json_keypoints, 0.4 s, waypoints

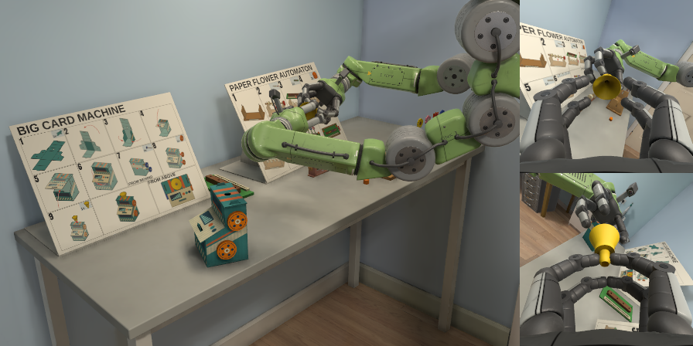R 568 154 1042, -15 95 -27, 73 29 62, 9, tips 18 -14 130, 18 11 131, -18 7 130, -18 -6 130. L 530 214 1059, 37 -93 0, -88 -35 33, 48, tips 18 31 146, 18 -32 146, -18 -32 146, -18 32 147. Base. Camera -371 1205 1426, 68 -63 -37, -69 -73 -3
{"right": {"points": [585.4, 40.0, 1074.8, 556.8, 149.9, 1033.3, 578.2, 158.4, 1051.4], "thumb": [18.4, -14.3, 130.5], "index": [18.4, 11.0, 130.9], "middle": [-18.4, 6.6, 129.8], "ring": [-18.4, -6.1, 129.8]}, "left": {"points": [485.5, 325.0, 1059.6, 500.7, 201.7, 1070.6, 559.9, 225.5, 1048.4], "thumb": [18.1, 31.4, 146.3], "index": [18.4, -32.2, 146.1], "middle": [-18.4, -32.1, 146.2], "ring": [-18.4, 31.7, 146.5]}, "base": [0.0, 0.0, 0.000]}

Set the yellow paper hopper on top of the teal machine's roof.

{"right": {"points": [585.0, 39.0, 1074.8, 559.8, 150.7, 1037.5, 574.4, 156.3, 1049.9], "thumb": [18.4, -11.0, 128.7], "index": [18.4, 5.7, 127.8], "middle": [-18.4, 3.9, 128.3], "ring": [-18.4, -3.0, 128.1]}, "left": {"points": [501.8, 278.7, 1057.9, 516.7, 155.4, 1070.3, 576.4, 179.2, 1048.0], "thumb": [18.1, 31.6, 146.3], "index": [18.4, -32.7, 146.3], "middle": [-18.4, -32.6, 146.3], "ring": [-18.4, 31.9, 147.2]}, "base": [0.0, -0.1, 0.000]}
